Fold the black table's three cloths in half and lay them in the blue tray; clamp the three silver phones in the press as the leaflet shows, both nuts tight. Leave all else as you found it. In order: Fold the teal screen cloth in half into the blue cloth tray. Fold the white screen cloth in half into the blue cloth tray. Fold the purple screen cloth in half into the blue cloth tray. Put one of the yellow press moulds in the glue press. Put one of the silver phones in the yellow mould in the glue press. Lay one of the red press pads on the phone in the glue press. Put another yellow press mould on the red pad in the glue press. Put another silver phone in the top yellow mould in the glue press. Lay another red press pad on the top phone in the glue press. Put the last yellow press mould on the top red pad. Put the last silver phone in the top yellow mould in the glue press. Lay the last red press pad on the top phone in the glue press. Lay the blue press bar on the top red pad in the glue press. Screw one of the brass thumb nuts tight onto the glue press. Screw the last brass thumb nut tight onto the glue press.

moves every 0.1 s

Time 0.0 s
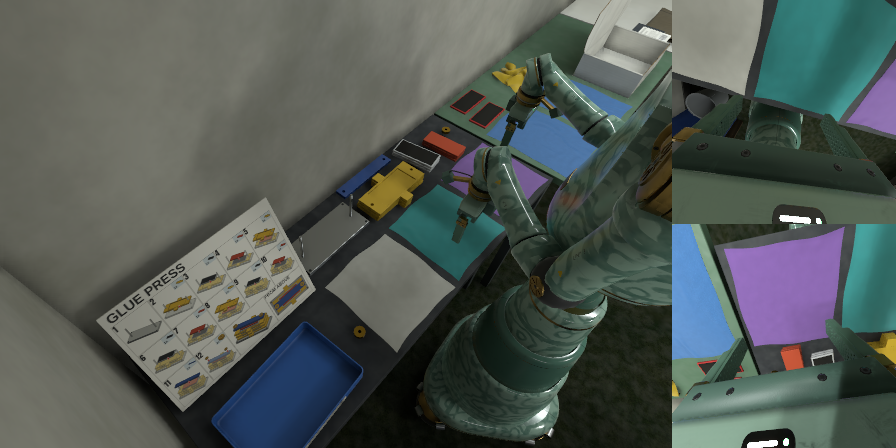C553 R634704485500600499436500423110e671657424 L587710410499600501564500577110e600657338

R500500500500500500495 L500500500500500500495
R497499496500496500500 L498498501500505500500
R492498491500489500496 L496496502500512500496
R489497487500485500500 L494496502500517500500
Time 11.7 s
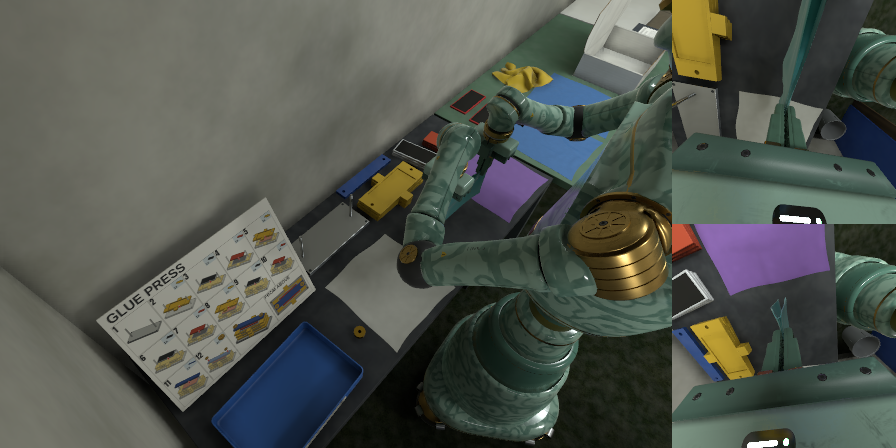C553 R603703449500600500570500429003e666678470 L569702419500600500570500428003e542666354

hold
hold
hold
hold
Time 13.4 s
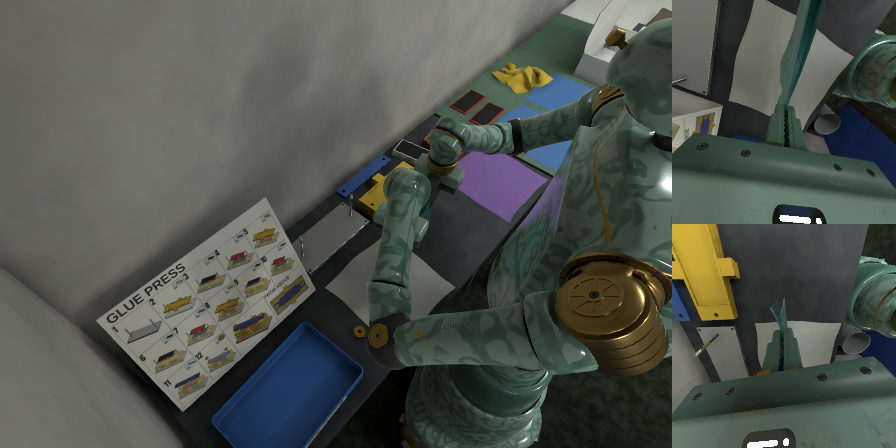C553 R559703419500600500585500448003e620678456 L534702381500600500585500448003e526666316

B518557569
B518554565
B516548558
B513539547
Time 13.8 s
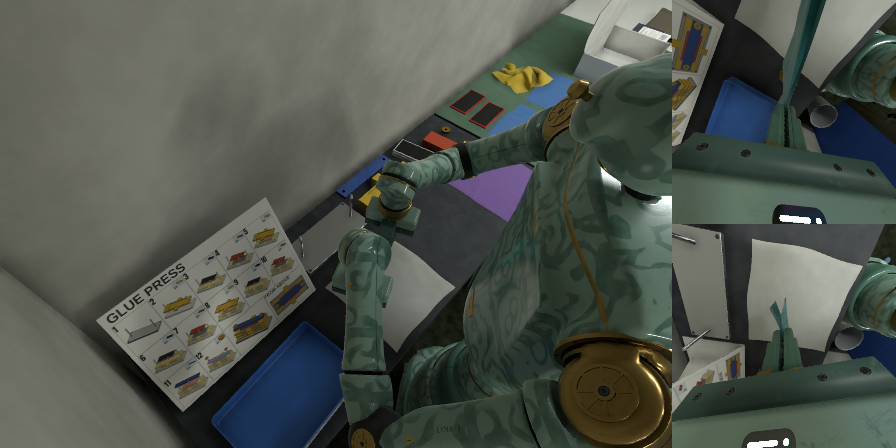C553 R531703388500600500594500465003e583677435 L513702345501600500594500465003e518666279

B510529535
B506517520
hold
hold
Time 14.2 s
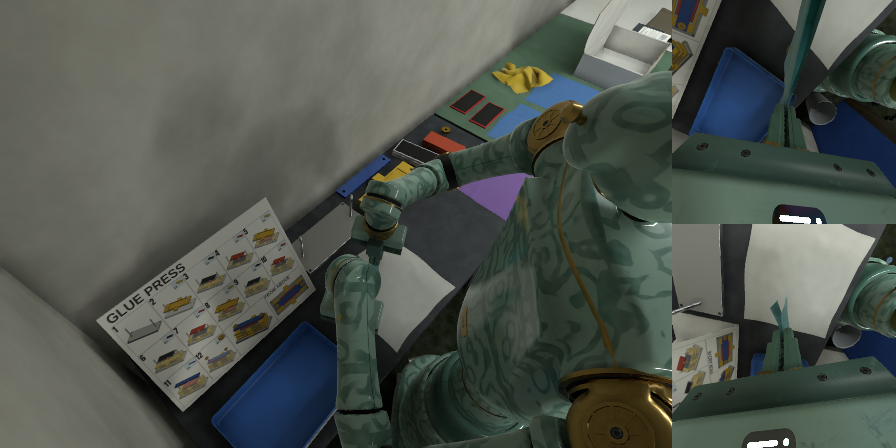C553 R525703379500600500595500470003e571677426 L509702336500600500595500470003e517666266

hold
hold
hold
hold
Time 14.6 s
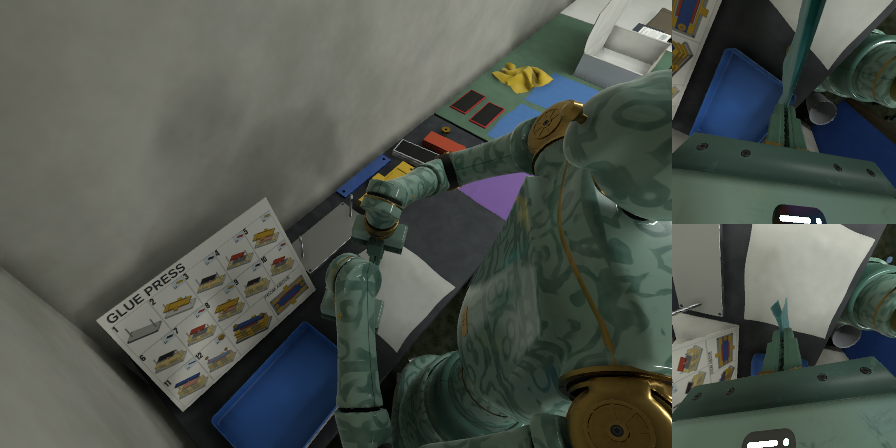C553 R525703379500600500595500470003e571678426 L509702336500600500595500470003e517666266

hold
hold
hold
hold
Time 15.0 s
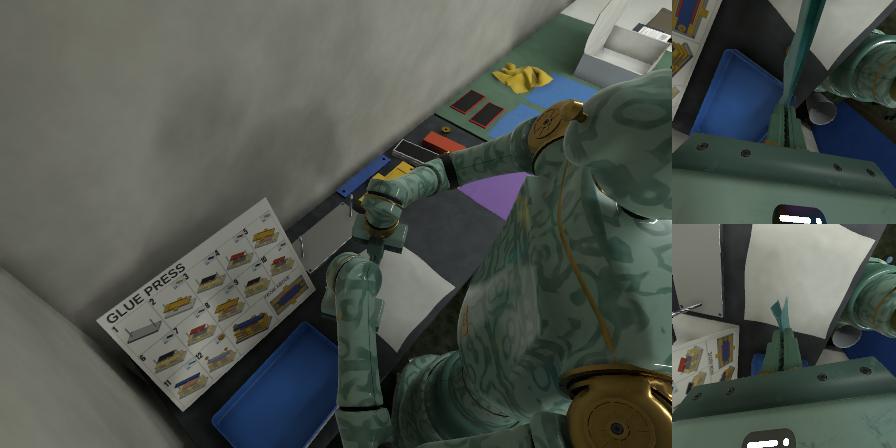C553 R525703379500600500595500470003e571678426 L510702336500600500595500470003e517666266

hold
hold
hold
hold
hold
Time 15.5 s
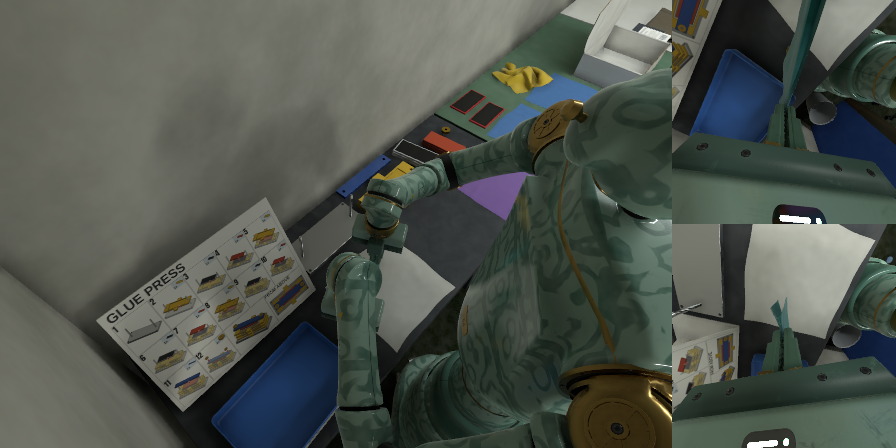C553 R525703379500600500595500470003e571678426 L510702336500600500595500470003e517666266

hold
R494499493500503500500 L491500494500503500500
R487499485500506500500 L481500487500506500500
R481500479500507500500 L473500482500507500500
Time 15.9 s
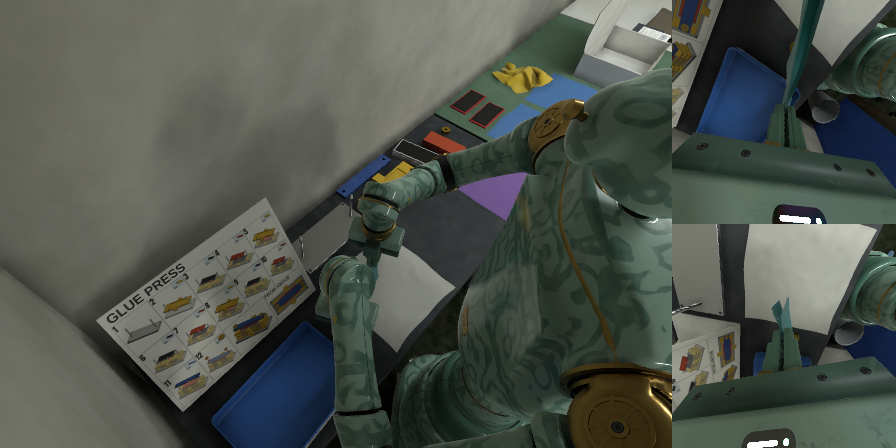C553 R523703376500600500594500465003e568677424 L506702334501600500594500465003e517666264

R477500475500507501500 L467500479500507500500
R474499472500508501500 L463499477500507501500e503501490
R472499471500508500500 L460499475500508501500e503502492
R470499470500508501500 L458500475500509501500
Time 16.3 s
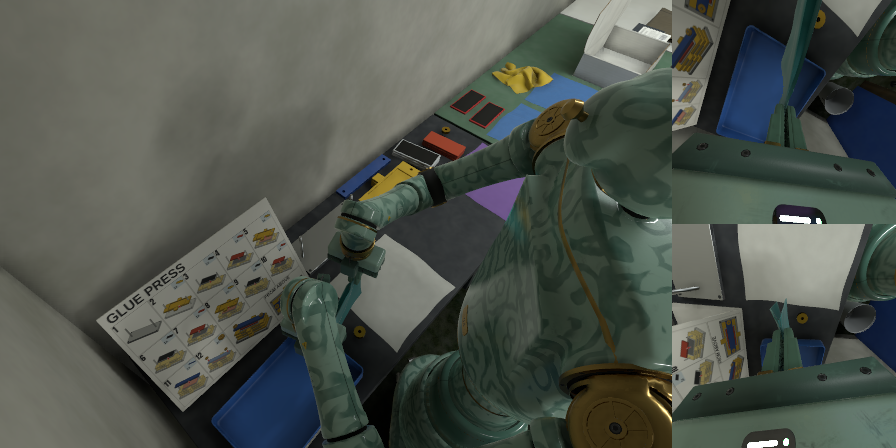C553 R511703364501600500589499454003e558677411 L489702324501600500589499454003e518666260

R469499469500509501500 L457500476500508501500
R469498471500508501500e482493462 L458499478500507501500
R469498474500508501500e484492463 L459499480500507501500
R471499477499507501500e488492463 L462499482499507501500
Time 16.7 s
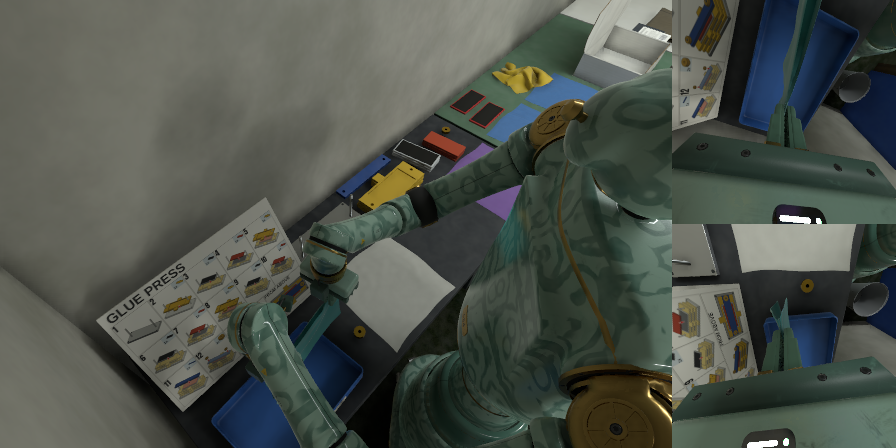C553 R497703352501600501583500444003e549674394 L470702314501600501583499444003e516664261

R473499479499506501500 L465499485499507502500
R475498482500506501500 L468498488500505502500
R477498486501505501500 L472498490500504501500
R481499489500504501500 L476498492500504501500
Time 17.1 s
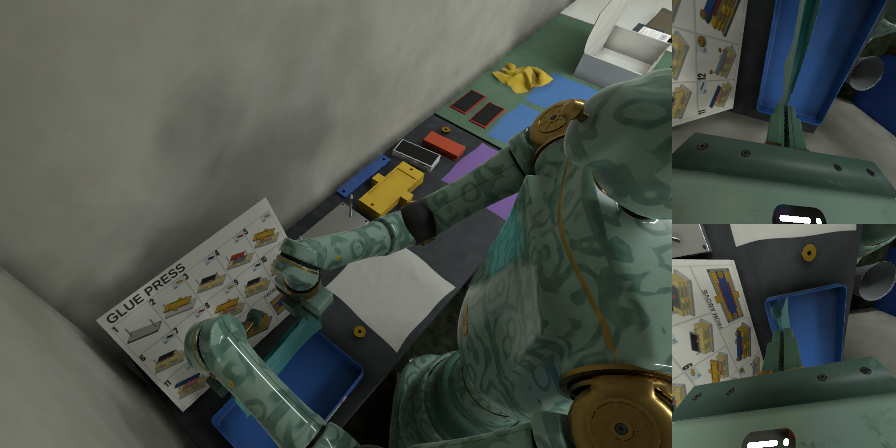C553 R487703345501600500578499438003e544669379 L457702309501600500578499438003e512659265

R484499492 L480498495500503502500
R488499494500502501500 L485498497
R491499496 L489499498499501501500
R495499498500501501500 L494499499
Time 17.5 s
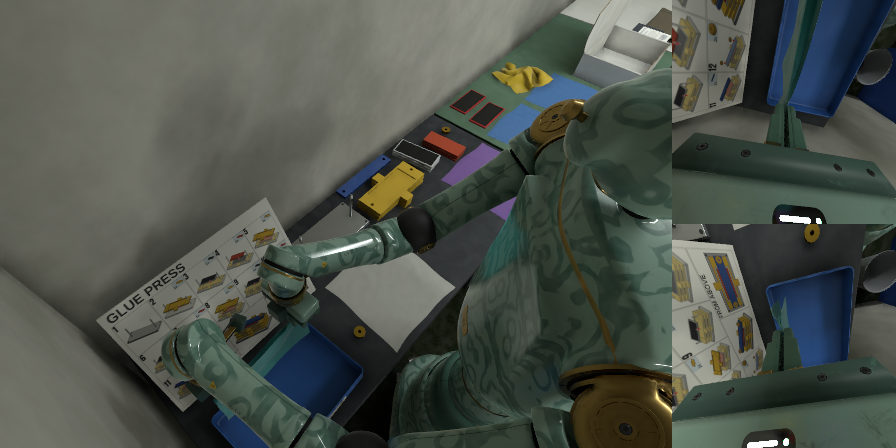C553 R480703341500600500576500435003e542665373 L449702307500600500576500435003e510655269

hold
hold
hold
hold
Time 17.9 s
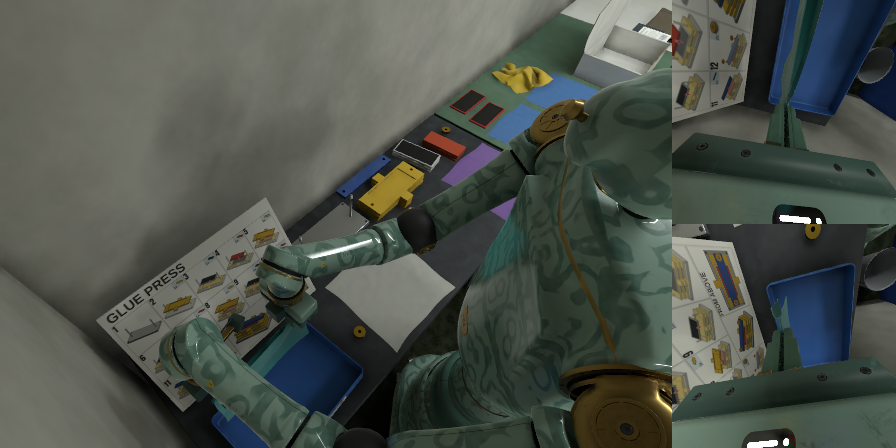C553 R479703341500600500575500434003e542664372 L448702307500600500576500435003e509655269

hold
hold
hold
hold
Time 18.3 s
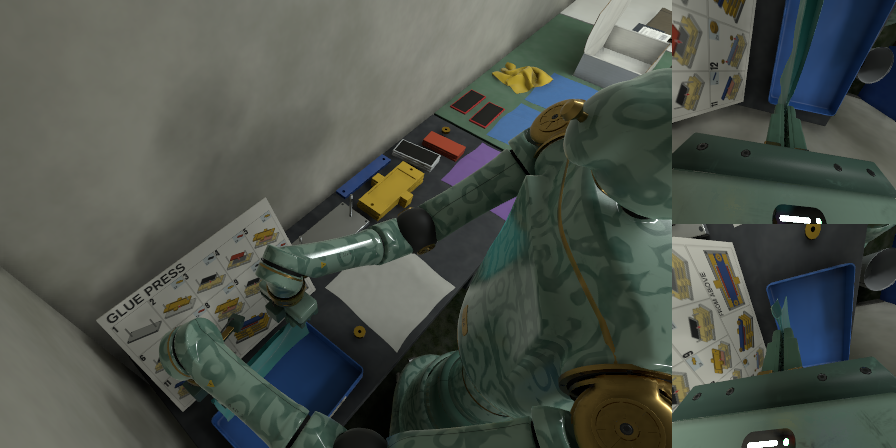C553 R479703341500600500575500434003e542664372 L448702307500600500576500435003e509655269

L500500500
R501505500e498505502 L500505500e500506500
R501513500e498514503 L500513500e499515499
R500520500e498521502 L500520500e498521497
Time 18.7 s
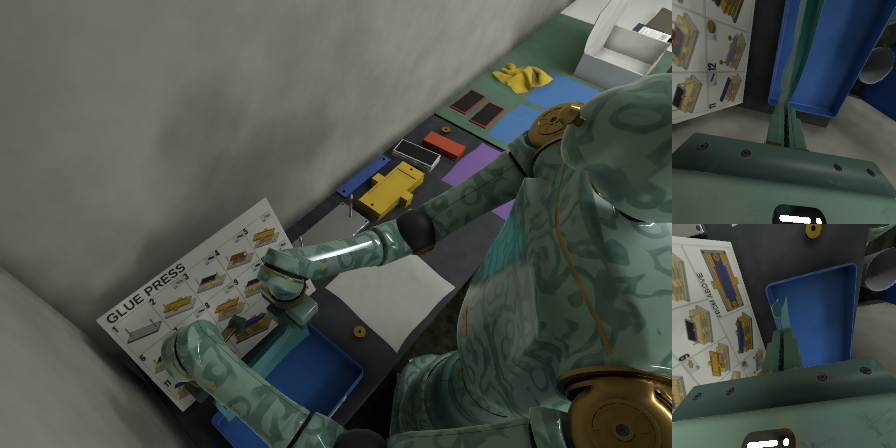C553 R479706341500600500575500434003e542667373 L448705307500600500576500435003e509658269

R500523501e498523501 L500523500e497522496
R500521501e498523501 L500521500e497521495
R501515500e496521503 L501515500e495519493
R501507500e495514504 L500506499e495511493
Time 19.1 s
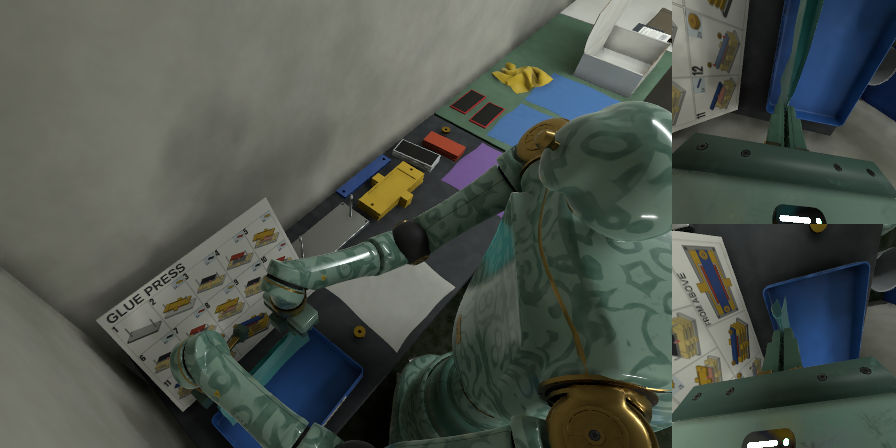C553 R479715341500600500575500434003e541678374 L448714307500600500576500435003e508667267

R501501500 L500500499
hold
hold
hold
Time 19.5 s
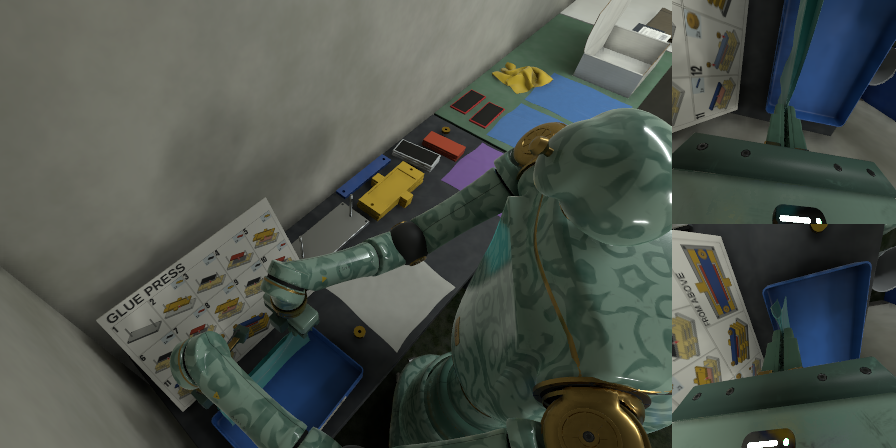C553 R479715341500600500575500434003e541679375 L448714307500600500576500435003e507668266

R500500500 L500500500
hold
hold
hold
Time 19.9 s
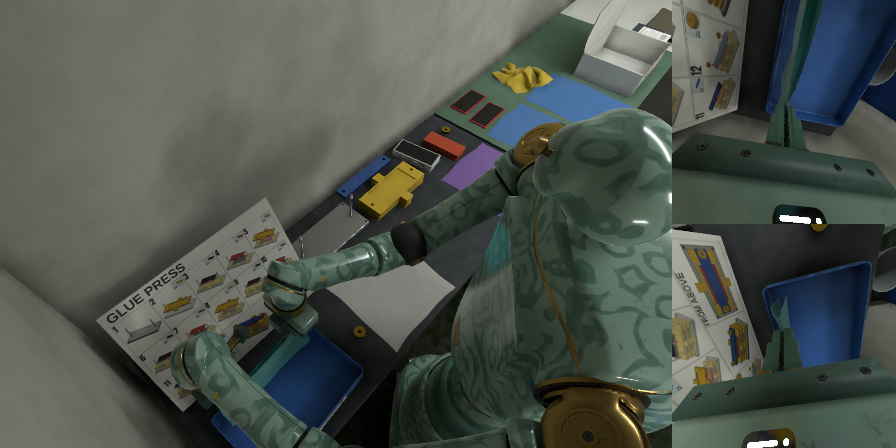C553 R479715341500600500575500434003e541679374 L448714307500600500576500435003e507668266

hold
hold
hold
hold
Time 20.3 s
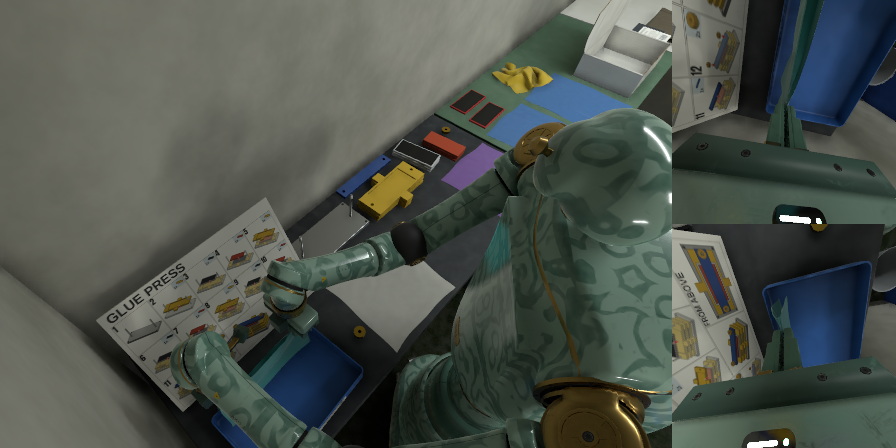C553 R479715341500600500575500434003e541679374 L448714307500600500576500435003e507668266

hold
R502507500501500500500 L501507499501501501500
R503514498502500501500 L503514498502501502500
R506514495502501503500 L506513495502500502500
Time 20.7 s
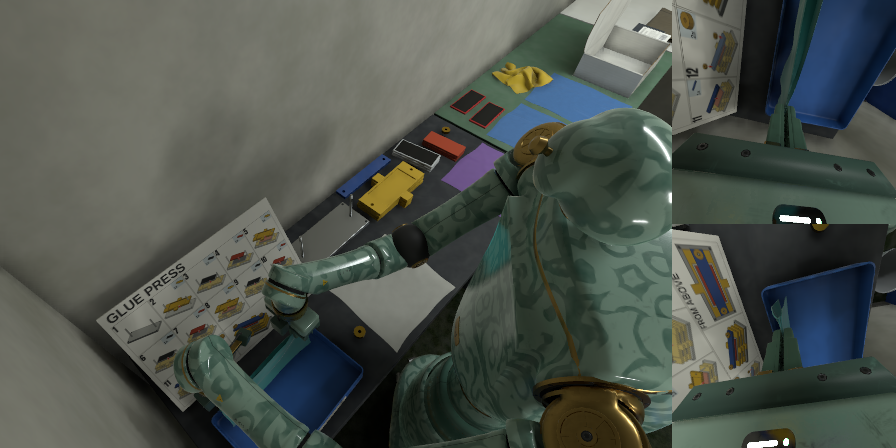C553 R480718341500600501576501434003e542680373 L449717307499600501575502434003e508670265

R510511493503501504500 L510510492503500503500
R512509491503500504500 L512509491504500504500
R512509490504500504500e509509500 L512509490504500504500
R513510490504500504500e507508503 L512509490504500505500
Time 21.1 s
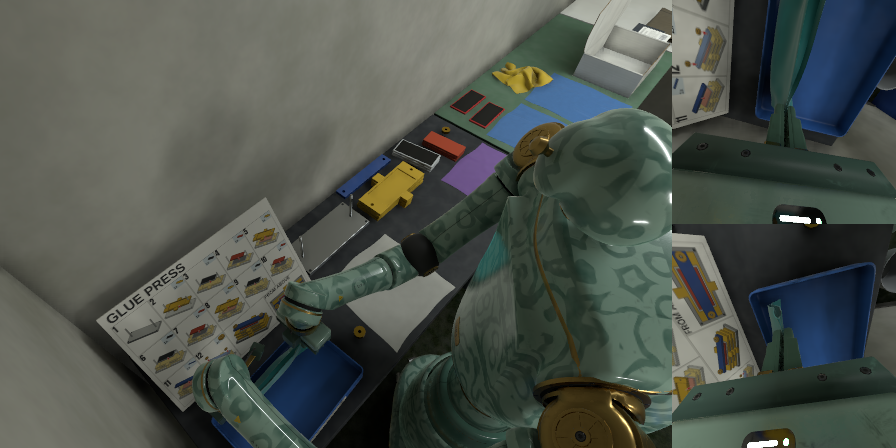C553 R484723337493600506575509434003e547685371 L453722303493600506575509434003e514676255

R513510491504500504500e509508501 L513510490504500505500
R513510490504500505500e509508500 L513511490504500505500
R513511490504500505500e508507501 L513511490504500505500
R512513491504500505500e507506502 L512512490504500505500
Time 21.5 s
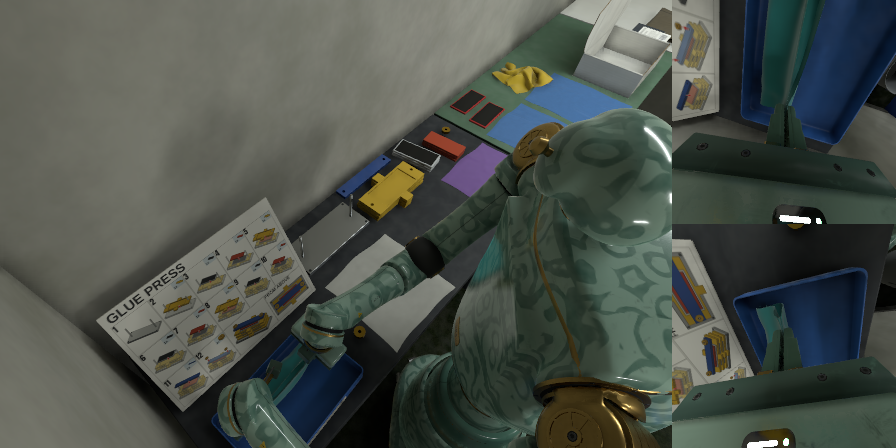C553 R489727333487598512574518435003e551689372 L458726299486598512574518435003e522682245

R511513491504500505500e505505502 L511513490504501505500
R511513491504500505500e505504501 L511514491505501505500
R511513492504500505500e504503501 L511513492505500505500
R511512492504500505500e503502501 L510512492504500505500
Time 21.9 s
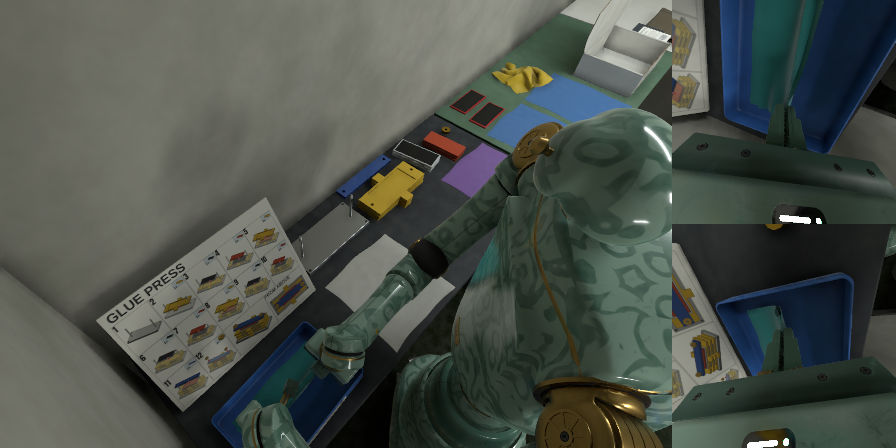C553 R494734328478596519572529437003e553690372 L463733294478596520572529437003e531686237

R510512493504500505500e501502500 L509512493504500505500
R508512494504500504500e500501500 L508512493504500505500
R507511495504500504500e499499499 L508511494504500505500
R507508495503500503500e500499499 L507509495503500504500
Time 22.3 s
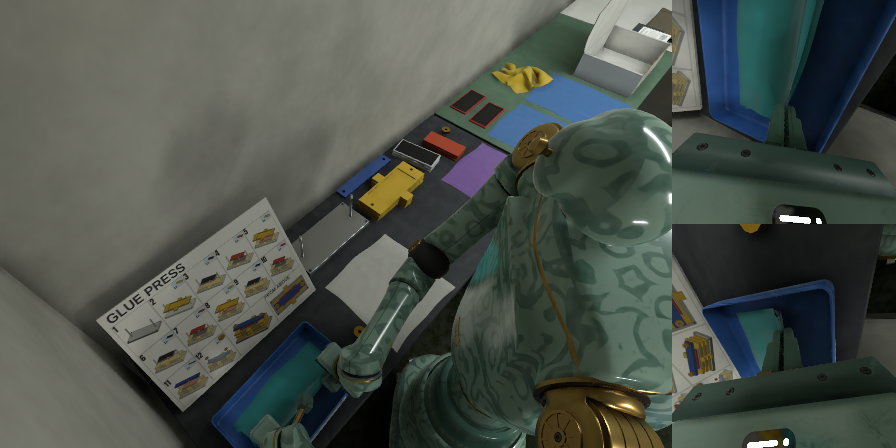C553 R498739325471592525570538439003e553691372 L467738291472593525569538439003e539688231

R506506496502500502500e501500498 L505506496502500503500
R503503498e500500499 L503503497
R501501499500500501500
hold
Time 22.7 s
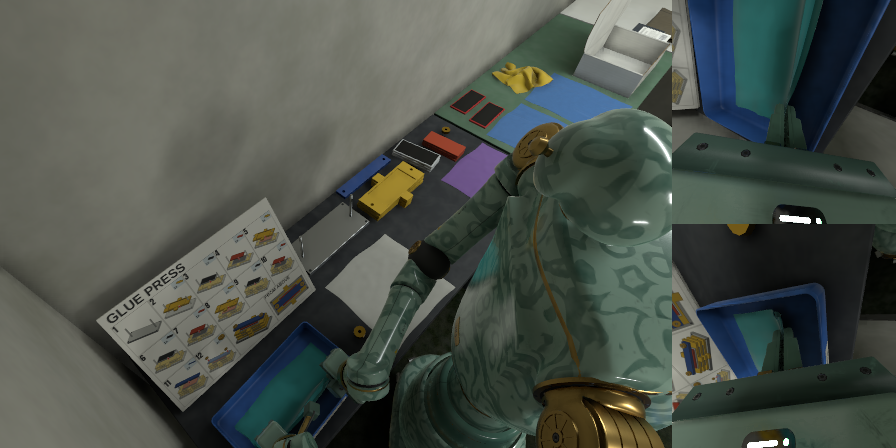C553 R499741324469591527569541440003e554691371 L468740290469591527568541440003e542688230

hold
R501499501500500500514 L500500500500500500514
hold
hold
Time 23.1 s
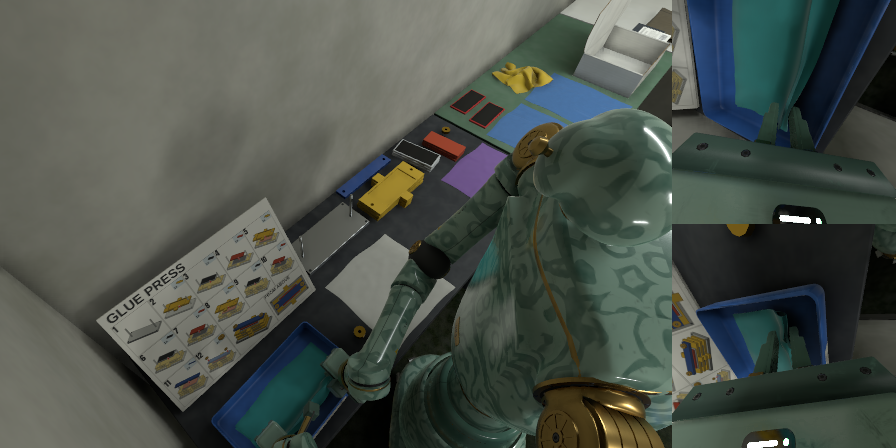C553 R500741324469591527569541440017e554691372 L468740290469591527568541440017e542688230

hold
R500499499 L501499500
R502497498 L503497499
R505495497 L505495497
R506493496 L506493496
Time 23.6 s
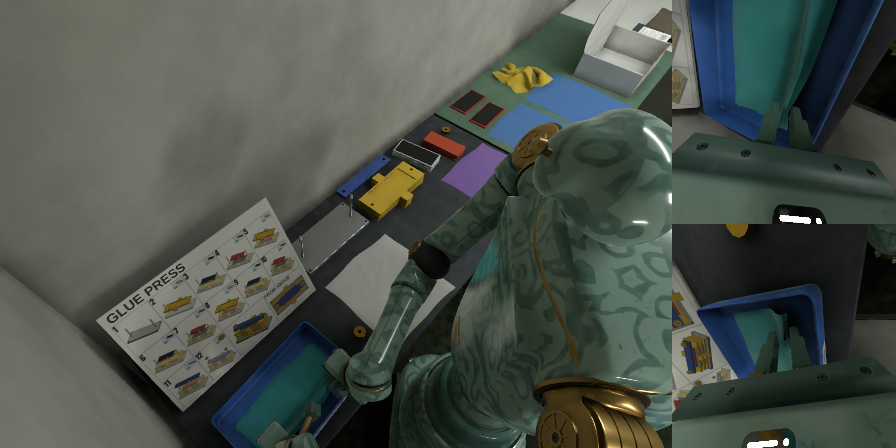C553 R501740324469591527569541440017e554691372 L469739289469591527568541440017e542688228

R505491496 L506491496
R505488496499500499500 L505488496499500499500
R505486496498500498503 L504486496499500498503
R504483497497500496500e490492504 L503483497497500496500
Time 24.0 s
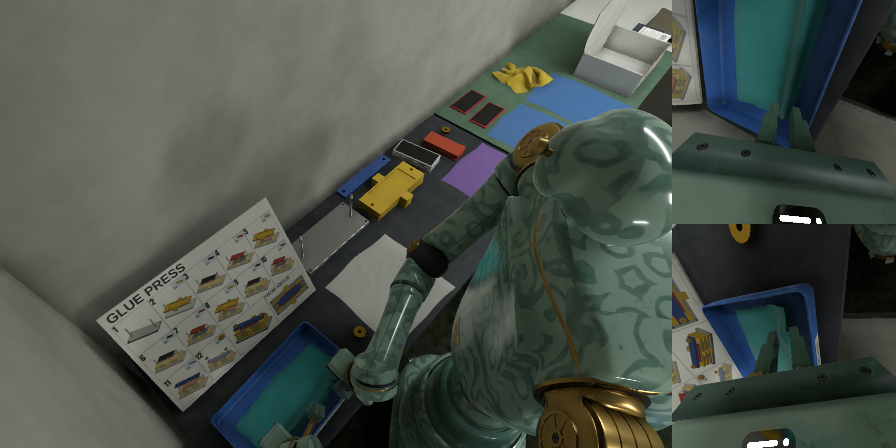C553 R503735322470592525569539439018e552690372 L472734287470592526569539439018e542685225

R503480499496500494509e487490506 L502479499495500494509
R500476503494500492500e486490511 L500476503493500492500
R499473508492501490511e485490515 L499473508492500490511
R500472514491501489500e486490521 L500472515491500489500
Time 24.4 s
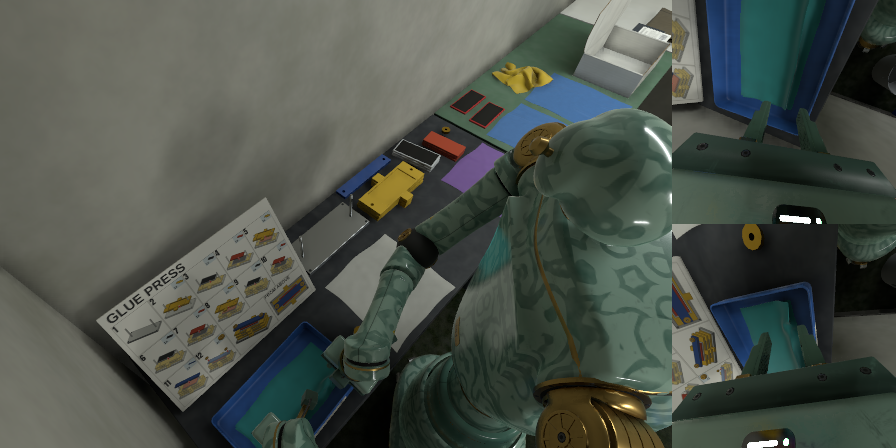C553 R503725323481597516573525436038e546685377 L472724289481597517573525436038e533681228

R501474518492500490500 L501473518491500489500
R501484512495500494500 L501482513
L501494504498500498500
R501499499500500499500
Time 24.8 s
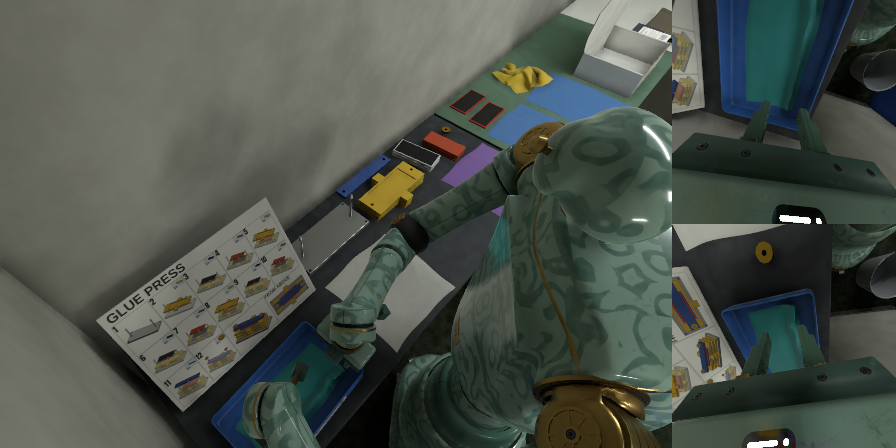C553 R503718328490599508575513435038e543683383 L472716294490599508575513435038e524677234

hold
R501500503 L501499502
R506500509 L505499509
R512500516500501499503 L511500517500500500503
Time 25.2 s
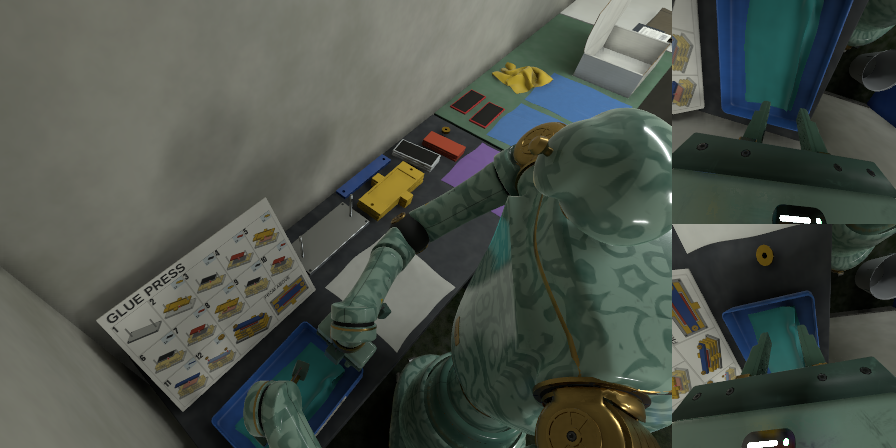C553 R505717329491599508575512435038e543683385 L473716295491599508575513435038e523677235

R515500522 L515500523499501499500
R517500526499500499500 L517499527
R520500530 L519499530
R523501532500501499500e509503537 L521500533499501499500e494506521
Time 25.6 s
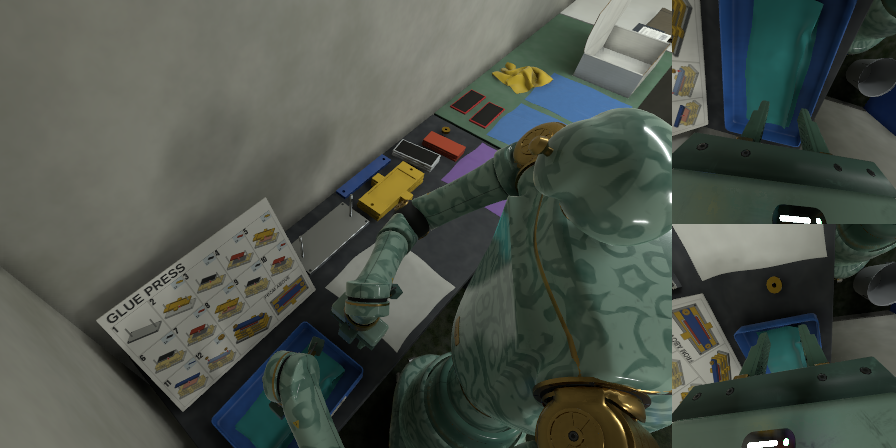C553 R512717340492599507574511434041e547686398 L481716306491599507574511434041e521678241

R525501534500501498500 L522500535e493507525
R526501537499501498503 L524501538499501499503e493505527
R527502539 L525502540499501498500e493504530
R528503541500501499505 L526502541e494503532
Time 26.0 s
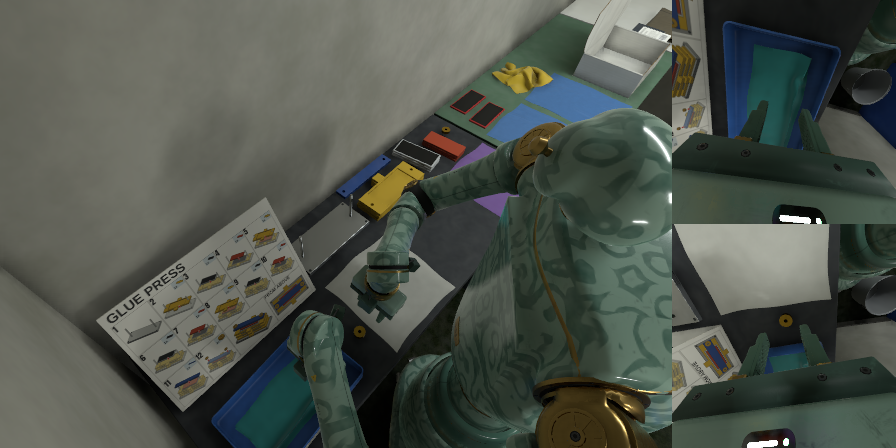C553 R524718356493600506574509433044e555688415 L491717323493600506573509433044e518680253

R528504541499501498500 L526502541499501499500e495503534
R528504540499501498500 L527503541499501499503e497504536
R528505540500501498500 L526505541499501499500e500504537
R527507539500501498503 L525506539e503504536
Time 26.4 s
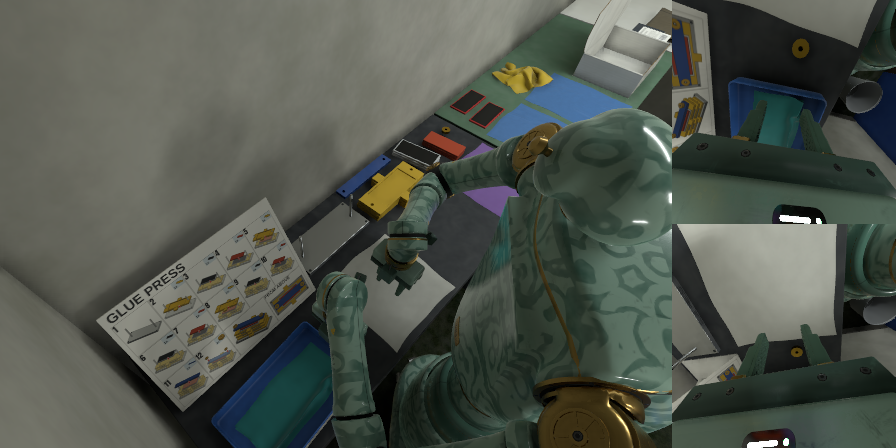C553 R536720373495600504573506432046e572689431 L503719341495600504573506432047e517682269

R525508537 L524507537500501499500e506504534
R524509533499501499500e552503516 L523509534500501498504e508505533
R521511530499501499500e554506506 L520510531499501498500e510505530
R519512528500501499503e551505499 L518511527
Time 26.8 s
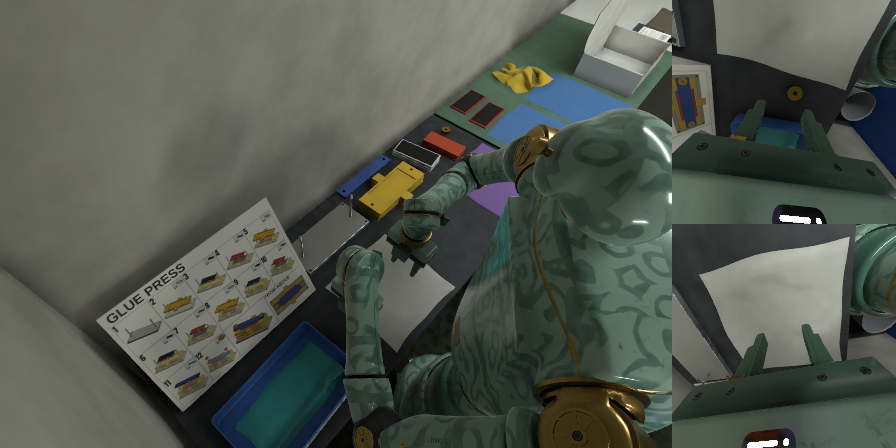C553 R547724388497600502572504430049e595690438 L513723356498600502572503431051e520684284

R516513524500501499500e545504494 L516512523500501500500
R514514519500501499500e539504491 L514514519500501499500
R511515515500501499500e533505487 L511515516
R509515513e528506484 L508514513500501500503
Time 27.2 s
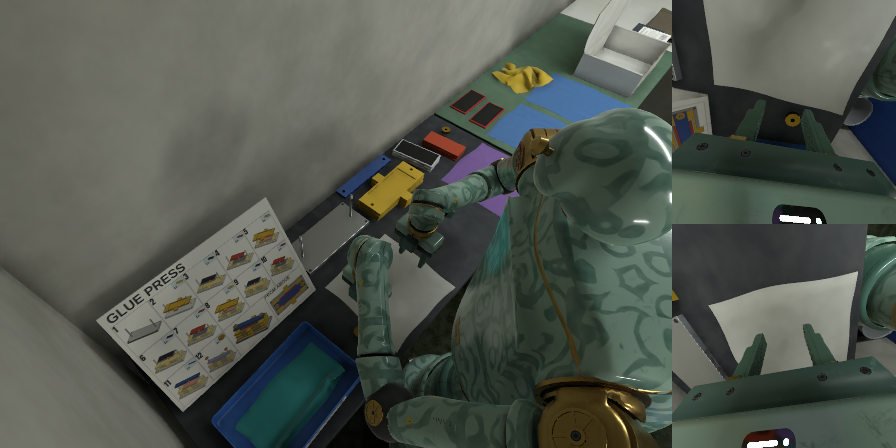C553 R553730397499600501571502430052e613692434 L519729366499600502571502430051e526686293

R507515509500500499500e522507482 L506514508499501500500
R505515505500501499503e516508481 L504514505
R503514503500501499500e512507482 L502513503500500499500
R501512502e509506485 L501512501500501499500
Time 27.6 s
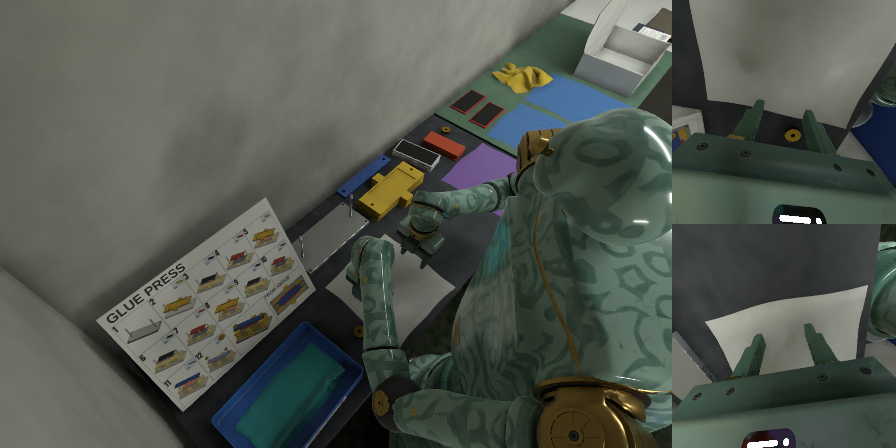C553 R555737400500600500570500429055e621695426 L521736368500600500571500429054e529687296

R501507501 L501507501
hold
R500500499
hold
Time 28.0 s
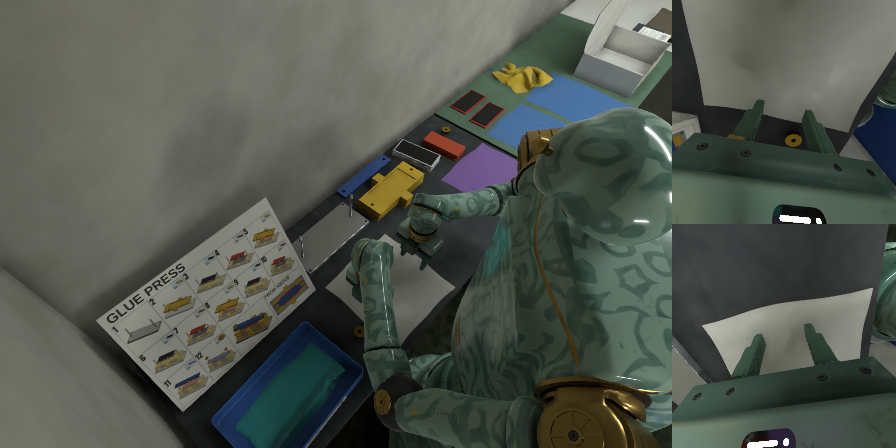C553 R556739401500600500570500429055e623696424 L522738369500600500570500429054e529687297

hold
hold
R500504500 L500504500
R500510500e505505487 L500509501
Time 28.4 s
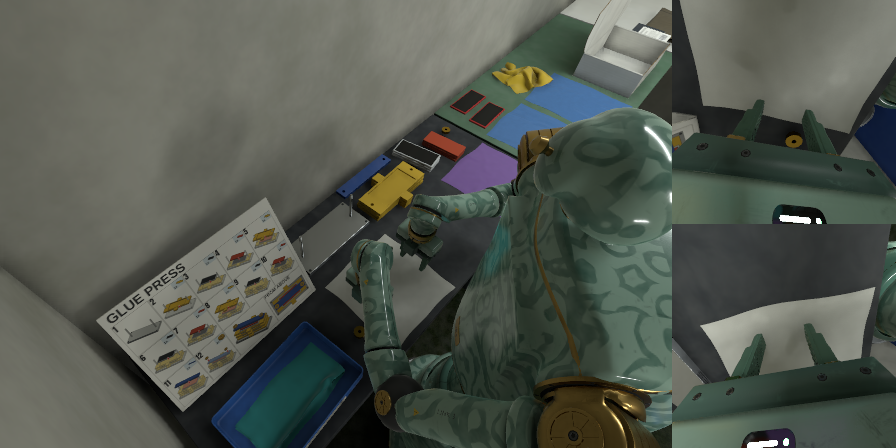C553 R555740401500600500570500429055e623696423 L521739369500600500570500429054e530687297

R500512500e507507483 L500511502
R501511500e506506484 L500511501
R501508500e505504486 L500509500
R500506500e503503488 L500506500
